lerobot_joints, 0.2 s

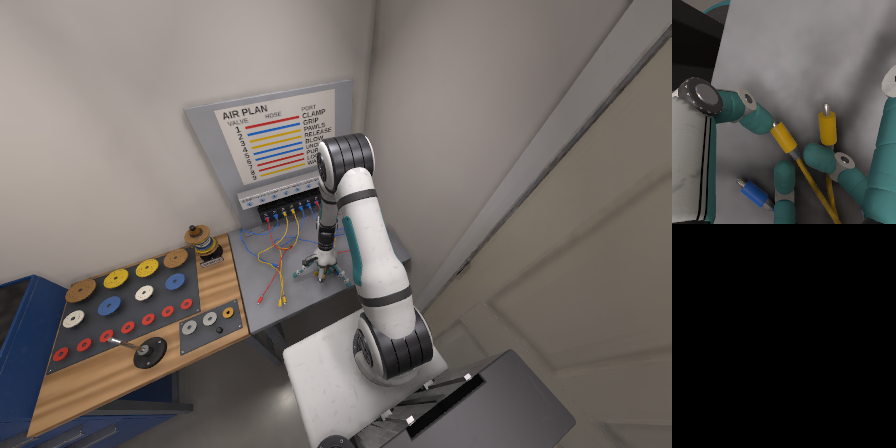R joints 8 47 115 18 39 13, 426 0 11, -31 24 -92, 73 -56 -39, 36, tips 0 -27 133, 113 -37 129, 14 20 131, -15 22 133, -112 -37 129. Torso joints 798. Base. Camera 11 151 880, 57 -29 -77, -45 -89 0
{"j1.pos": 7.9, "j2.pos": 47.2, "j3.pos": 115.0, "j4.pos": 18.3, "j5.pos": 39.1, "j6.pos": 12.9, "grip.pos": 23, "thumb_x.pos": 0.0, "thumb_y.pos": -26.9, "thumb_z.pos": 132.7, "index_x.pos": 113.0, "index_y.pos": -36.8, "index_z.pos": 129.1, "middle_x.pos": 14.2, "middle_y.pos": 19.7, "middle_z.pos": 131.4, "ring_x.pos": -15.4, "ring_y.pos": 22.2, "ring_z.pos": 133.0, "little_x.pos": -112.3, "little_y.pos": -36.5, "little_z.pos": 129.4, "t1.pos": 798.1, "forward.pos": 0.0, "left.pos": 0.0, "turn_left.pos": 0.0}

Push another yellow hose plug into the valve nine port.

{"j1.pos": 7.7, "j2.pos": 47.8, "j3.pos": 114.6, "j4.pos": 18.0, "j5.pos": 39.6, "j6.pos": 13.2, "grip.pos": 25, "thumb_x.pos": 0.0, "thumb_y.pos": -26.5, "thumb_z.pos": 132.6, "index_x.pos": 112.9, "index_y.pos": -36.9, "index_z.pos": 129.0, "middle_x.pos": 17.2, "middle_y.pos": 23.2, "middle_z.pos": 134.9, "ring_x.pos": -15.5, "ring_y.pos": 20.6, "ring_z.pos": 132.4, "little_x.pos": -112.9, "little_y.pos": -36.7, "little_z.pos": 129.9, "t1.pos": 797.9, "forward.pos": 0.1, "left.pos": 0.0, "turn_left.pos": 0.0}
